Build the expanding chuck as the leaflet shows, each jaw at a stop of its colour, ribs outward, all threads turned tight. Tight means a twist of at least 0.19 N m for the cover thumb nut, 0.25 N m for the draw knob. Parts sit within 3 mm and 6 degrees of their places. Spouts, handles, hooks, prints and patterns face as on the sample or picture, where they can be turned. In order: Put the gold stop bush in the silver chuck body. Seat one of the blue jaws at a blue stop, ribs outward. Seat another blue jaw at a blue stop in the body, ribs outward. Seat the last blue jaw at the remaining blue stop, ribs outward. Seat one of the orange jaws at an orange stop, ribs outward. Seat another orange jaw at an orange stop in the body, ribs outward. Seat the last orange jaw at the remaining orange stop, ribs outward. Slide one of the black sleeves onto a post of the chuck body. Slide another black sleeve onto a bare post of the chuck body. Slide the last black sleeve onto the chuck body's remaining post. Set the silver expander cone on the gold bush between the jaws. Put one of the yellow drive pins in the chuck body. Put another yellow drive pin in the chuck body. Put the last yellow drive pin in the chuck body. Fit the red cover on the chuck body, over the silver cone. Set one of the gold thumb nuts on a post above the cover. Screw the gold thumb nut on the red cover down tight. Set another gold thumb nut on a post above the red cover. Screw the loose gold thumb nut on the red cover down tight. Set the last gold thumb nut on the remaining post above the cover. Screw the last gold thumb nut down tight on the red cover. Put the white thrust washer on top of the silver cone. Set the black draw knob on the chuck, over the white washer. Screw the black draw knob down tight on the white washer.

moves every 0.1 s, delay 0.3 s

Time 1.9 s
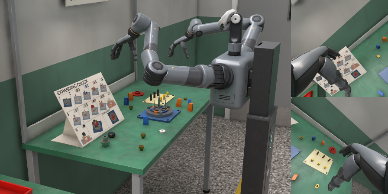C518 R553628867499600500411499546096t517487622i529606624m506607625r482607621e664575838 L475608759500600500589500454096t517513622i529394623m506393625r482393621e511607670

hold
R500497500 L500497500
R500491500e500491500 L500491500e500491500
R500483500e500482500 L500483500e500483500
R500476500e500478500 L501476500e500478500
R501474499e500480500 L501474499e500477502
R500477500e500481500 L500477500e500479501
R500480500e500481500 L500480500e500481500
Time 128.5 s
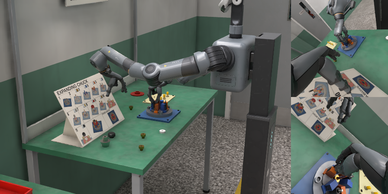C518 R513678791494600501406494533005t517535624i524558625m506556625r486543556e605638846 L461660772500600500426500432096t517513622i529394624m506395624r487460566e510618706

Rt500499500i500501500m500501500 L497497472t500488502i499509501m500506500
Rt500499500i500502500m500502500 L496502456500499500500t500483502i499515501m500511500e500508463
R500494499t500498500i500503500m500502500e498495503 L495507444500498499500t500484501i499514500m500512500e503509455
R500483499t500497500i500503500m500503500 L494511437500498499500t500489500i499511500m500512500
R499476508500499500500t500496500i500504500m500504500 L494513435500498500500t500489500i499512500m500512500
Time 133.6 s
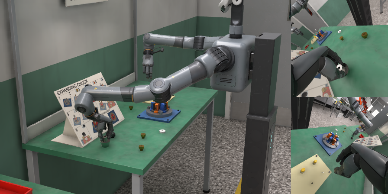C518 R507660860500600500487500401017t517530624i525563625m506563625r487540566e585606849 L453691689501600500432501427018t517471624i525437625m506437625r487460566e518626668

L501494500t503475491r500500497
L501488501r500500497
L500481500m500513494r500500497e503493490
L500479500e501491490
L501485500r500499497
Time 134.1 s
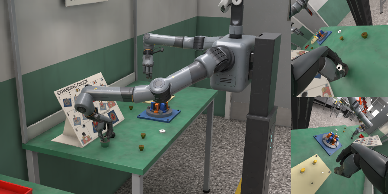C518 R507660860500600500487500401017t517530624i525563625m506563625r487540566e585606849 L453690689502600500432501427015t517470623i525439625m506439625r487460561e518626667

hold
hold
Lr500499499
hold
hold
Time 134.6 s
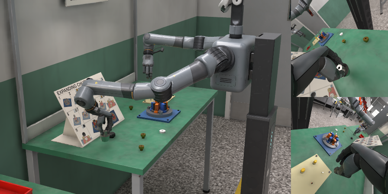C518 R507660860500600500487500401017t517530624i525563625m506563625r487540566e585606849 L453684689501600500432501427015t517470623i525439625m506439625r487459557e518624664

hold
L505491508
L511485517
L520481530
L528481542501499500500
L534481551
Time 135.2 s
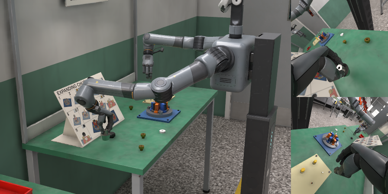C518 R507660860500600500487500401017t517530624i525563625m506563625r487540566e585606849 L454681693501600500432501427015t517470623i525439625m506439625r487458557e520625661

L536482556
L537483558501499499500
L537484557
L537483557
L537483557
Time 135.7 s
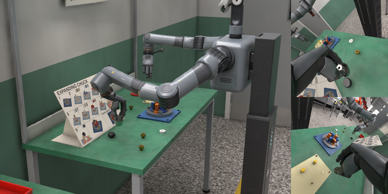C518 R507660860500600500487500401017t517530624i525563625m506563625r487540566e585606849 L472672719500600500433500426015t517470623i525439625m506439625r487458557e526630656

L537483558501499499500
L537484557
L536483556
L536483556
L536483556501499500500
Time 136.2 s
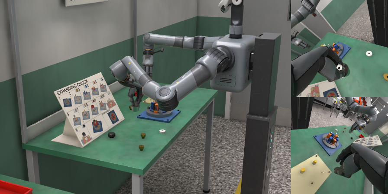C518 R507660860500600500487500401017t517530624i525563625m506563625r487540566e585606849 L492663750501600500434501425015t517470623i525439625m506439625r487458557e524634665

L536483556
L536484556
L535485555501499500500
L531489548
L525495539
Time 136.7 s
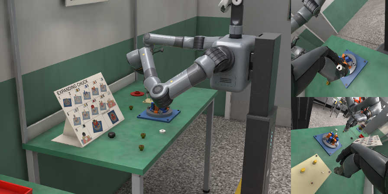C518 R507660860500600500487500401017t517530624i525563625m506563625r487540566e585606849 L511655781501600500435501424015t517470623i525439625m506439625r487458557e518636684

L515505522
L505513507
L500511499
hold
L499499499
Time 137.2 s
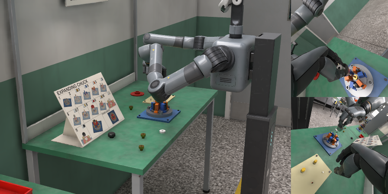C518 R507660861500600500487500401017t517530624i525563625m506563625r487540566e586606849 L522655798501600501435501424015t517470623i525439625m506439625r487458557e518636698

hold
hold
L500499499
hold
hold
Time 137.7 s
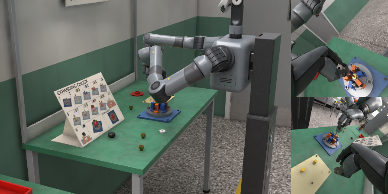C518 R507660861500600500487500401017t517530624i525563625m506563625r487540566e585606849 L522656798501600501435501424015t517470623i525439625m506439625r487458557e518637697

L500502500
L500505499
L500506499
L500505499
L500504500
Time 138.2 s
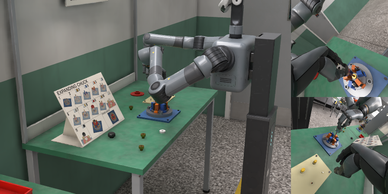C518 R507660861500600500487500401017t517530624i525563625m506563625r487540566e585606849 L522658797501600501435501424015t517470623i525439625m506439625r487458557e519637697

L500504500
hold
hold
hold
L501508499
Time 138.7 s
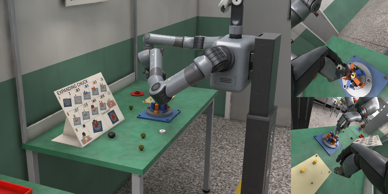C518 R507660861500600500487500401017t517530624i525563625m506563625r487540566e585606849 L522660797501600501435501424015t517470623i525439625m506439625r487458557e519638696

L501517499
L500522500
L500523500
L500524499
L500522499
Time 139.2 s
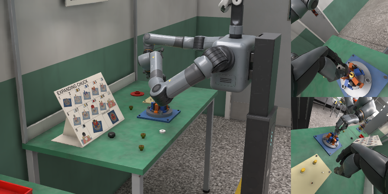C518 R507660861500600500487500401017t517530624i525563625m506563625r487540566e585606849 L522667797501600501435501424015t517470623i525439625m506439625r487458557e521640696

L500516499
L500511499
hold
hold
hold
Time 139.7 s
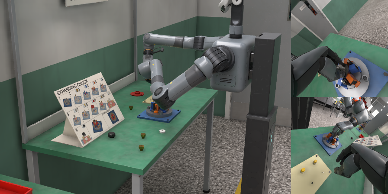C518 R507660861500600500487500401017t517530624i525563625m506563625r487540566e585606849 L522677798501600501435502424015t517470623i525439625m506439625r487458557e523643695

R507507496500504500500t500497500i500503500m500504500 L500499499t501487496i500507498m500506497
R516515492500510500500e539509522 Lt500499500i500501500m500501500
R527524489500518501500 Lt500501500i500499500m500499500
R534529486500523501500 L500498499t500502500i500499500m500499500
R534531484499519500500 L500490499t500502499i500498499m500499499
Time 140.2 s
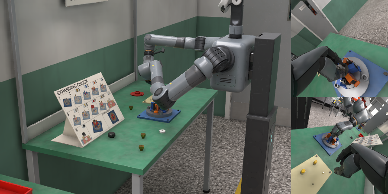C518 R510663859500600500480500402021t517528624i525565625m506566625r487540566e593608853 L522678797501600501435502424017t517471623i525438625m506438625r487458557e523644694

R529530485499513500500 L500480499t500503500i500498500m500498500
R516527491 L497471495t500504500i500496500m500495499r500501504
R505522497 L493466488500499500500t500501501m500496500r500501505
R500513500 L485472474500494500500r500501505
L479483460500489500500i500499500r500501505
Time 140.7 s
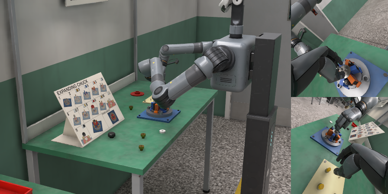C518 R525679852500600500454500411023t517527624i525566625m506567625r487540566e618614861 L521670797501600501435501424024t516475623i525434625m506434625r487458557e522641694

L475490449499485500500r500501505
L474492446499483499500
L473493446499483499500
R500500500 L472494447499484500500r500500501
L472495447499483500500
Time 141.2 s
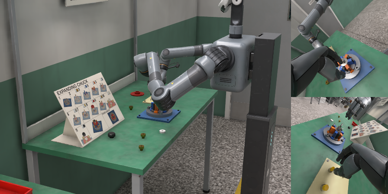C518 R525682852500600500454500411023t517527624i525566625m506567625r487540566e618615861 L510660775500600502453502412026t516475624i525432625m506432625r487460566e523639674

L473495448499482500500
L476496453499486500500
L480499461499491500500
L486505475499495500500
L493509488
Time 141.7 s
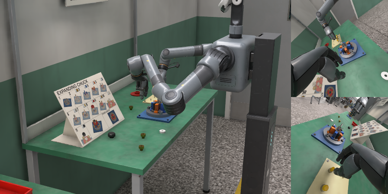C518 R525682852500600500454500411023t517527624i525566625m506567625r487540566e618615861 L495657747500600501482501402026t516475624i525432625m506432625r487460567e533634650

L497506496
L499502499
hold
hold
R500509501
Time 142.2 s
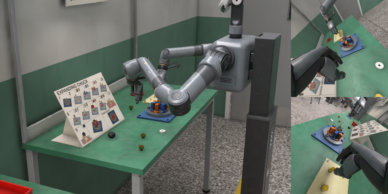C518 R525682852500600500454500411023t517527624i525566625m506567625r487540566e618615861 L491660739500600500487500401026t516475624i525432625m506432625r487460567e537633646

R500517502
R501521501e496505498
R500520501
R500516500
R501511499
hold
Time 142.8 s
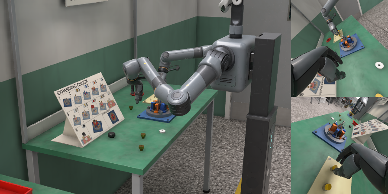C518 R525689853500600500454500411023t517527624i525566625m506567625r487540566e616618860 L491660739500600500487500401026t516475624i525432625m506432625r487460567e537633646

R500501500
Rt500506500i500497500m500496500
Rt500508500i499494500m500494500
Rm500494500
Rt500507499i499494499m500494499
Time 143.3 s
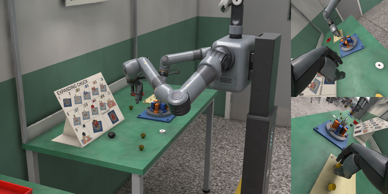C518 R525693853500600500454500411023t517527624i525566625m506567625r487540566e616619859 L491660739500600500487500401026t516475624i525432625m506432625r487460567e537633646

Rt500507499i499494499m500494499
Rt500501500i500497500m500494500
Rt501506498i500498499m500498499
Rt502513495i500496498m500496497r500500498
R500499500t502518493i500494497m500495496r500500497
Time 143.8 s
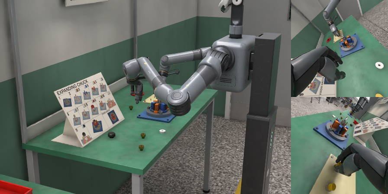C518 R525693853500600500454500411007t516535624i525559625m506558625r487540566e616619859 L491660739500600500487500401026t516475624i525432625m506432625r487460567e537633646

R500494500t502516494
R500488500i499492498m500493497r500500497
R500483500r500500497
R500482500
R500488500i499492497r500500497
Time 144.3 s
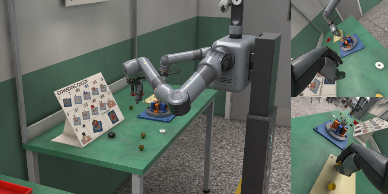C518 R525691853500600500454500411005t517537623i525559624m506558624r487540564e616618860 L491660739500600500487500401026t516475624i525432625m506432625r487460567e537633646

hold
hold
R500500500r500501498
hold
hold
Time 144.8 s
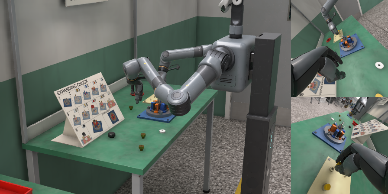C518 R525685853500600500454500411005t517537623i525559624m506558624r487540559e617616860 L491660739500600500487500401026t516475624i525432625m506432625r487460567e537633646

Rt501514495r500501499 B504500500
B515500500
B525500500
B527500500
B517500500
hold
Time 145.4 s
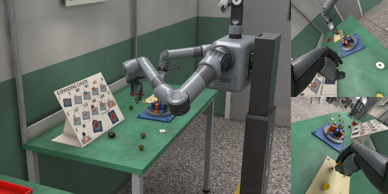C518 R522685854499600500454500411005t516537623i525559624m506558624r487542557e612616863 L489659741500600501487501401026t516475624i525432625m506432625r487460567e532633649

hold
hold
hold
hold
hold
